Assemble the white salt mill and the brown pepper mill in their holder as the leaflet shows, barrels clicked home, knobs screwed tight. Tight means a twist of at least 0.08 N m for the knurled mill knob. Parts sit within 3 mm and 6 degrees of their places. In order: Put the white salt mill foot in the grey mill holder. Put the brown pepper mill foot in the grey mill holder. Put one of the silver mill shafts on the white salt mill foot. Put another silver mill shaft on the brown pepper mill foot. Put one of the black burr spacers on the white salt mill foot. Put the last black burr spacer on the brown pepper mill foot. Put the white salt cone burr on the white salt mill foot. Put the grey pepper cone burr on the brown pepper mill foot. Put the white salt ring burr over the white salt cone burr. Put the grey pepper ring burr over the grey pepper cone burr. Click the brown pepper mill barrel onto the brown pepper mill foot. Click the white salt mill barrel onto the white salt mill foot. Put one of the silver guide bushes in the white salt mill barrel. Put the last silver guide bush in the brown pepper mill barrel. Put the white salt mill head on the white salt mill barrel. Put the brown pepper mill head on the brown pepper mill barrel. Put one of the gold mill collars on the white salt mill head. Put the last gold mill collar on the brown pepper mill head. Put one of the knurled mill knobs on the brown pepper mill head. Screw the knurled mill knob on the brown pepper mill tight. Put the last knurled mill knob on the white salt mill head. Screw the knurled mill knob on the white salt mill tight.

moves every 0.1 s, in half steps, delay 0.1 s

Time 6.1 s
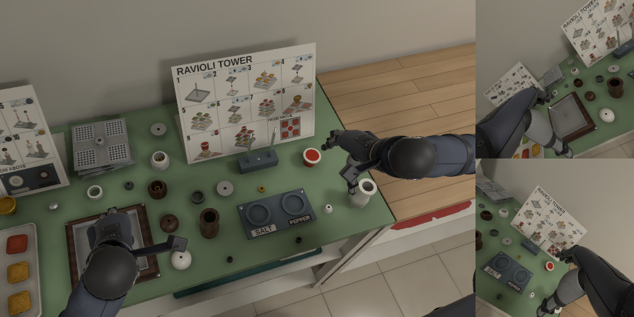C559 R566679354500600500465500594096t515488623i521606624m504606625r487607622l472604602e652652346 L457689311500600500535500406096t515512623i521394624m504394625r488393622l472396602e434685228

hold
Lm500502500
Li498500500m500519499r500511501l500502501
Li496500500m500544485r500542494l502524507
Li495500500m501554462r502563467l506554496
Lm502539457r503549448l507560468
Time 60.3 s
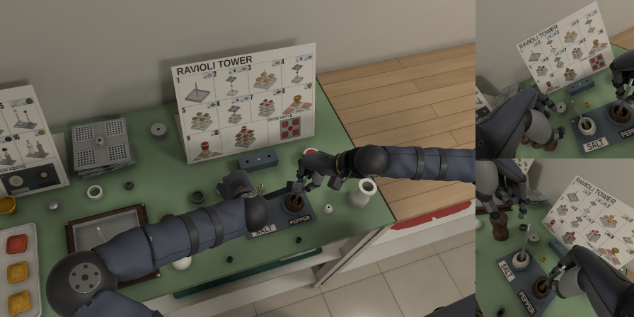C559 R556724365484597482432502573000t516535624i517551625m506545562r490543556l478542551e660665344 L518713351518598511540502408019t515477624i516429626m507456574r490460566l478461559e452645281

hold
hold
hold
hold
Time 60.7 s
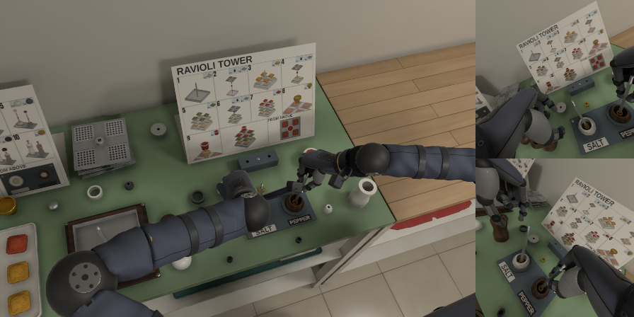C559 R556722365484597482432502573000t516535624i517551625m506545562r490543556l478542551e660664344 L518713351518598511540502408019t515477624i516429626m507456574r490460566l478461559e452645281

R500502500
R499506498
R499508498
R500508500
R500510500
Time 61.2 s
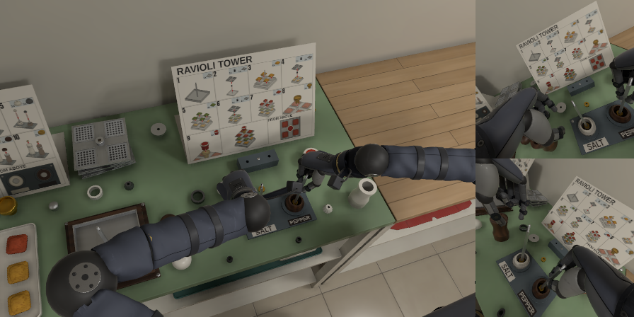C559 R556723365484597482432502573000t516535624i517551625m506545562r490543556l478542551e660664344 L518713351518598511540502408019t515477624i516429626m507456574r490460566l478461559e452645281

R500512500
R500508500
hold
hold
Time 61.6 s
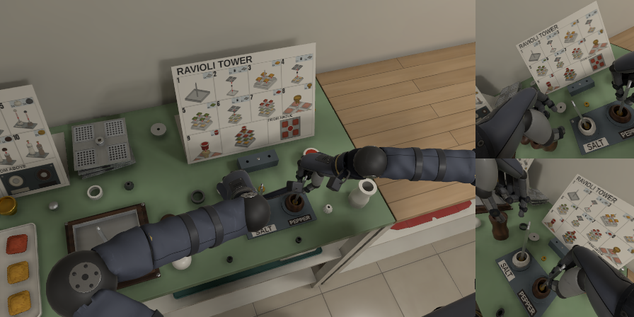C559 R556725365484597482432502573000t516535624i517551625m506545562r490543556l478542551e660665344 L518713351518598511540502408019t515477624i516429626m507456574r490460566l478461559e452645281

R502504499
R502508499
R500506500
hold
hold
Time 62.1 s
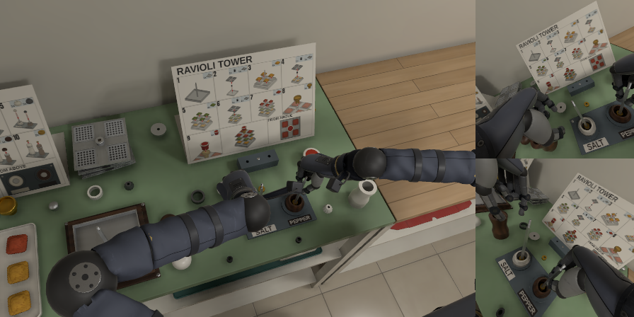C559 R556726365484597482432502573000t516535624i517551625m506545562r490543556l478542551e660666344 L518713351518598511540502408019t515477624i516429626m507456574r490460566l478461559e452645281

hold
Rt501506498i500498499
Rt500499500i500501500
Rt500499500i500502501
Rt500498500i499503501
Rt500498499i499505501
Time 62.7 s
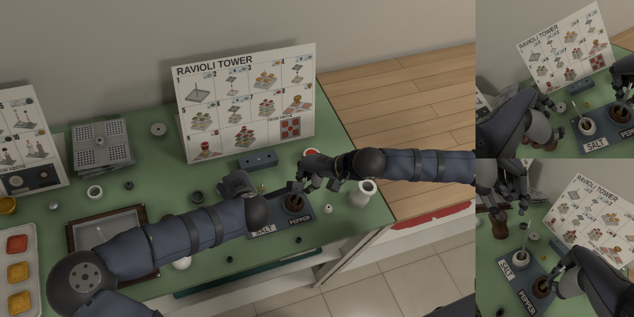C559 R556726365484597482432502573001t515533625i517551625m506545562r490543556l478542551e660666344 L518713351518598511540502408019t515477624i516429626m507456574r490460566l478461559e452645281

Rt500493499i498512500m500499503r500499502l500499501
Rt500486500i499519500m500498507r500497503l501498505
Rt500490501i499518500m500497505r500499505l500499503
Rt500496500i500509499m500498505r500499503l501498505
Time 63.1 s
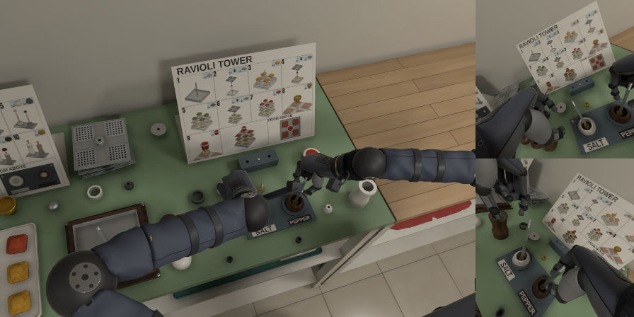C559 R556726365484597482432502573012t515526624i515562626m506544566r490542558l478541553e660666344 L518713351518598511540502408019t515477624i516429626m507456574r490460566l478461559e452645281

Rt500502500i500501499m500499504r500500502l501499504
Rm500501505r500500502
Rr500500502l500500502
R504498502r500500502
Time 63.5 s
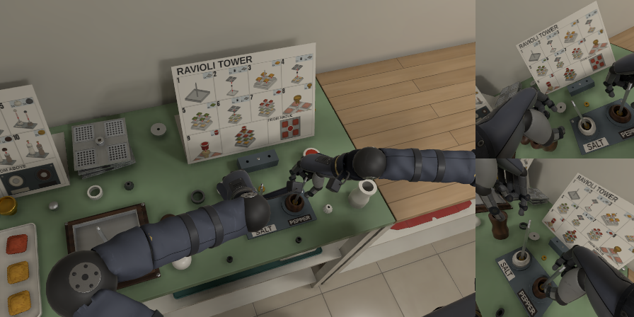C559 R556726365484597482432502573019t515523624i515571625m506542572r490541562l479539558e660666344 L518713351518598511540502408019t515477624i516429626m507456574r490460566l478461559e452645281

R510494510r500500502l500500501e509490495 Le502500499
R521488519r500500502
R529482526r500500502
R534476532
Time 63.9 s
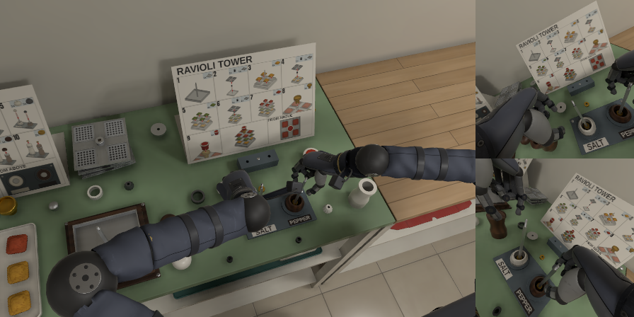C559 R558725367484597482432502573019t515523624i515571625m506543574r490541564l478539559e661665343 L518713351518598511540502408019t515477624i516429626m507456574r490460566l478461559e453645281

R539472538r500499501
R538472536
R533476530
R522482521
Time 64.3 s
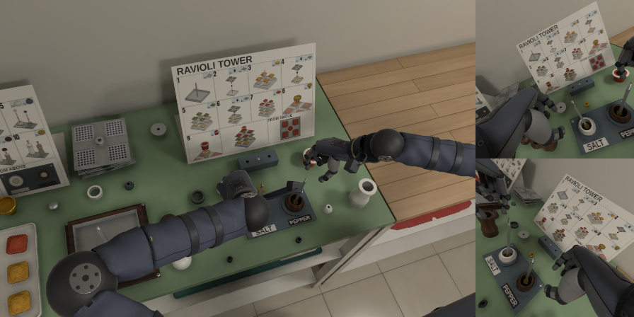C559 R566720375484597482432502573019t515523624i515571625m506543574r490540566l478539559e667663340 L518713351518598511540502408019t515477624i516429626m507456574r490460566l478461559e453645281

hold
R501498502
hold
hold
L510508484500508497500t501497500i500504499
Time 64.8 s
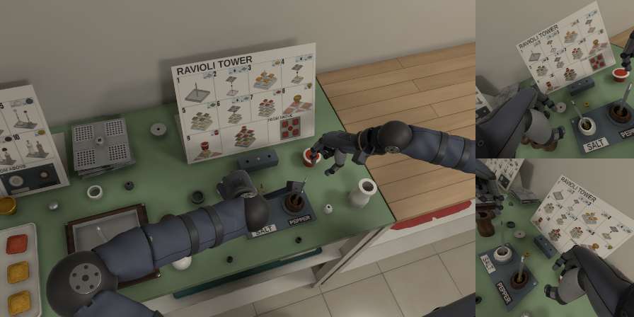C559 R569717378484597482432502573019t515523624i515571625m506543574r490540566l479539559e668663339 L518713351518598511540502408019t515477624i516429626m507456574r490460566l478461559e453645281

L520516468501516494500t500493499i500509498m500500498r500500498l501499499
L529524453502522493500t500498500i500503500m499500500r500500499l501500500
L536532447502528490500t500501500i500498500r500500501
L543540449503532487500i499497501m500500501r500500501l500500501
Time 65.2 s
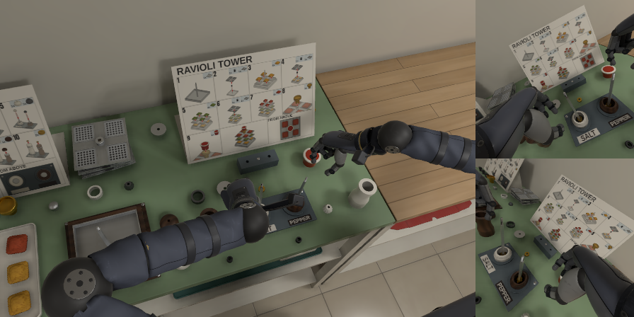C559 R569717378484597482432502573019t515523624i515571625m506543574r490540566l479539559e668663339 L522716345523597509530502405011t515472624i516435625m506456573r490460565l479461559e450648279

L551544458501534486500i499498500e489536496
L555546473500534487500e500532510
L557546487498534488500
L558548501497534487500
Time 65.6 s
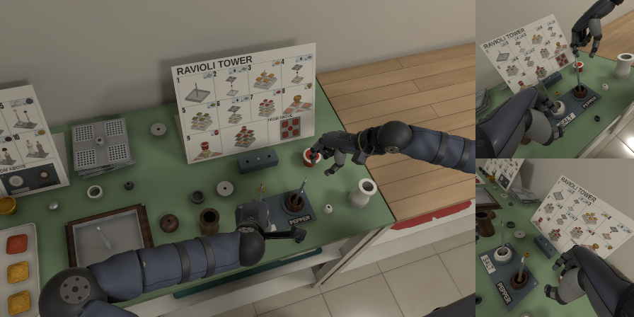C559 R569717377484597482432502573019t515523624i515571625m506543574r490540566l479539559e668663339 L533725336533594503506502400016t515475624i515432625m506456574r490460566l479461560e448656279

L558548514497532487500
L555546520498528488500
L549540522500524490500e532518539
L538532518499520493500
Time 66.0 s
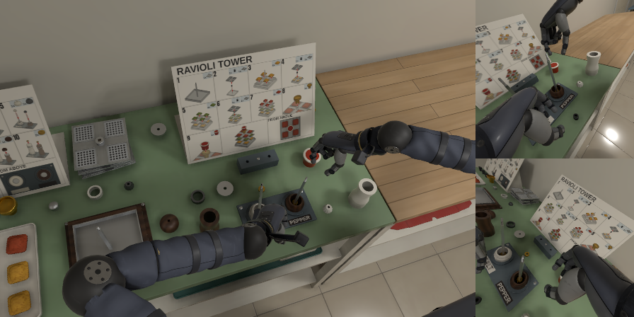C559 R569717378484597482432502573019t515523624i515571625m506543574r490540566l479539559e668663339 L546735338540591493482500402016t515475624i515431625m506456574r490460566l479461560e453663286

L529522513498514494500
L515512506499508496500
L504502502502502499500
hold
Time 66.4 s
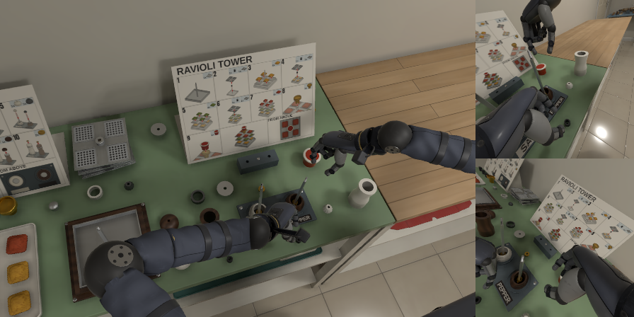C559 R569717378484597482432502573019t515523624i515571625m506543574r490540566l479539559e668663339 L552741340543589487471500404016t515475624i515431625m506456574r490460566l479461560e458664292

hold
L512516495
L522532492
L523538494
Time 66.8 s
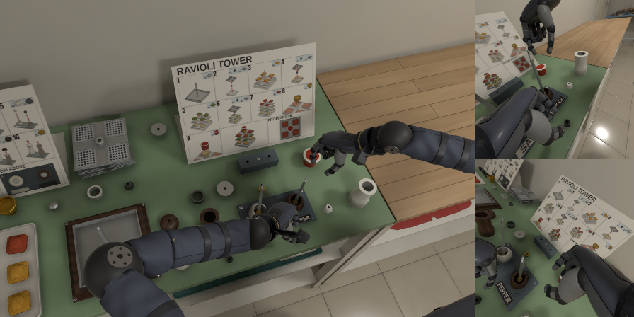C559 R569717377484597482432502573019t515523624i515571625m506543574r490540566l479539559e668663339 L553742340543589487471500404016t515475624i515431625m506456574r490460566l479461560e458667292

L517536496499500498500
L510530497
L503522497
L500512500
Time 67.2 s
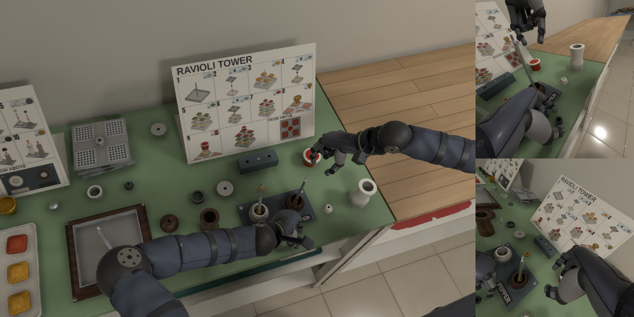C559 R569717378484597482432502573019t515523624i515571625m506543574r490540566l479539559e668663339 L557749339544589487471500404016t515475624i515431625m506456574r490460566l479461560e460675293

L500504500
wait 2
Lt500495500i500505500
hold
Li500505500
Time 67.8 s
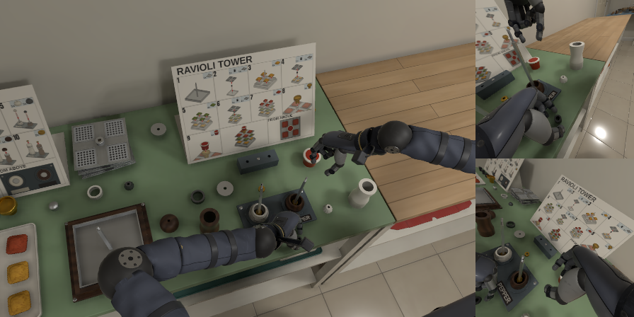C559 R569717378484597482432502573019t515523624i515571625m506543574r490540566l479539559e668663339 L557751339544589487471500404015t515474624i515432625m506456574r490460566l479461560e460677293

Lt499496500i500505500
Li500505500
Lt500496500i501505500
Lt500496500i501505500
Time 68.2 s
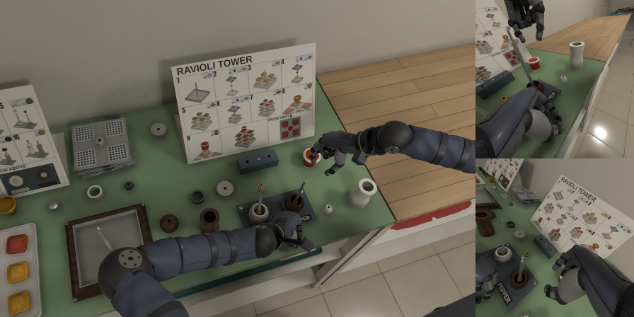C559 R569717377484597482432502573019t515523624i515571625m506543574r490540566l479539559e668663339 L557751339544589487471500404006t516469624i515439626m506456574r490460566l479461560e460677293

Lt500498499i501503499
Lt500494498i501506498m500500499r500500498l500500499
Lt500490497i501509497m500500497r500500497l501500497
L500494500t500493498i500505498r500500497
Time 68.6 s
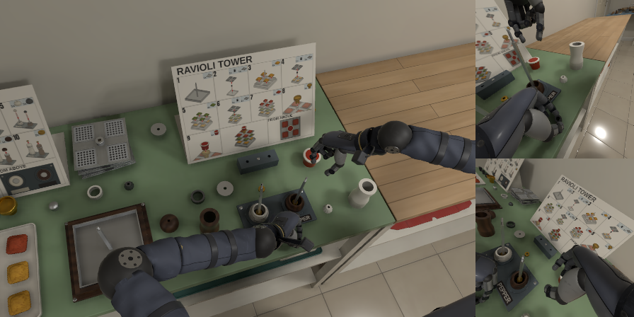C559 R569717377484597482432502573019t515523624i515571625m506543574r490540566l479539559e668663339 L557751339544589487471500404005t516469624i516441626m506456574r490460566l479461559e460677293

L500480500t500495499i500504499m500500497r500500497l501500497
L499464498m500500497r500500497e494466499
L495452497m500500497l500499498e493454498
Re500504500 L491440495m500500497r500499498e489444493
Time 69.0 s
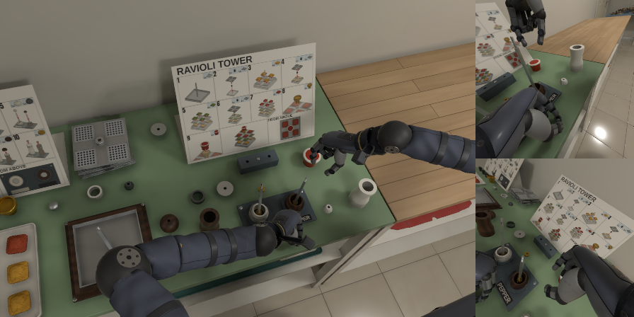C559 R569717378484597482432502573019t515523624i515571625m506543574r490540566l479539559e668663339 L557747339544589487471500404004t515468624i516441626m507456570r490460562l479461556e460673293

Re500496500 L485428491e486430486
L480416488e484418477
L476408486e485408469
L476402486t501494499i501506498m500500499r500499499l500500499e490400462
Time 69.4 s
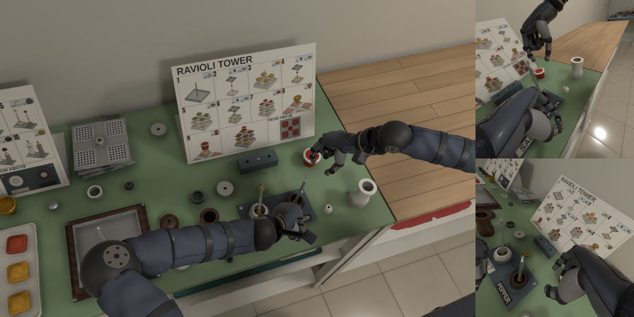C559 R569717378484597482432502573019t515523624i515571625m506543574r490540566l479539559e668663339 L554732337544589487471500404004t515468624i516441626m507456567r490459560l479460555e457659290

L474400488t501493498i501507497m500500498r500499498l500499499e494398455
L468406495498500501500t501492498i501508497m500500497l500499498
L456414513t501491497i501509497r500499498
L445434534t501490497m500499498r500499498l500499498
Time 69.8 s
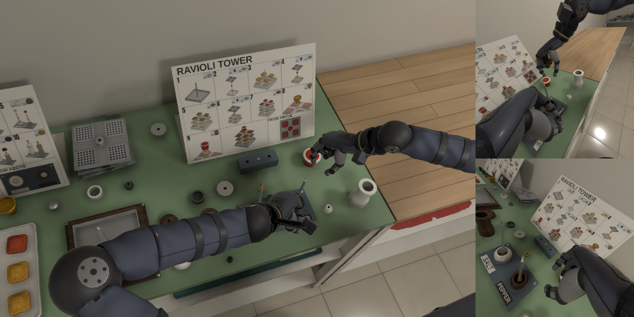C559 R569717378484597482432502573019t515523624i515571625m506543574r490540566l479539559e668662339 L548711335544589487472500404004t515468624i516441625m507456565r490458559l478459553e455638280

L438462556t501491497
L437490568t501493498i501508498m500499499r499499498
L442508568t501497499i501504499r499500500
L451514561m500501501r500500501l501501501
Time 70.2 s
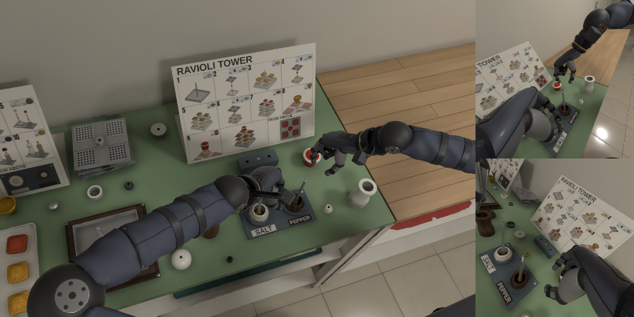C559 R569717377484597482432502573019t515523624i515571625m506543574r490540566l479539559e668663339 L535701345544589487472500404004t516467624i516441625m507455564r490457556l478458551e450639275

L459512551t500496499m500501502r500501502l501501502
L468510539m500501503
L476508530
L485504520e502506506
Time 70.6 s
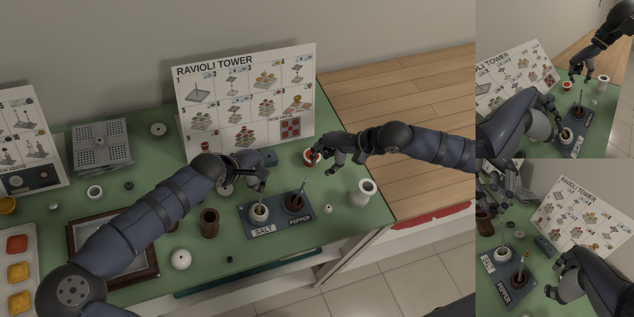C559 R569717378484597482432502573019t515523624i515571625m506543574r490540566l479539559e668662339 L526704357544589487471500404005t516468624i516441625m507456565r490458558l479459553e449648278

L494500508e501498502
L498500501e500500500
hold
hold
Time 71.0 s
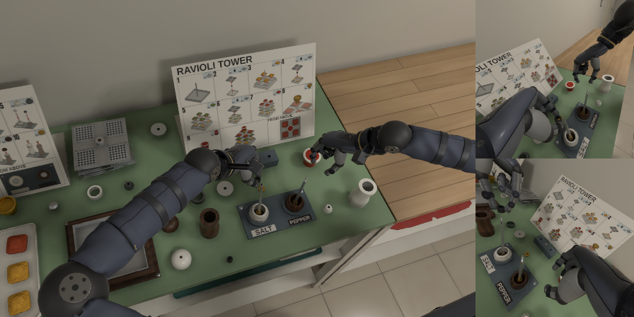C559 R569717378484597482432502573019t515523624i515571625m506543574r490540566l479539559e668662339 L524704360543589487471500404005t515468624i516441625m507456566r490458558l479459553e449649278

L507502499499500496500
L516506500498500494500
L516506500496500495500
L513504500496500495500
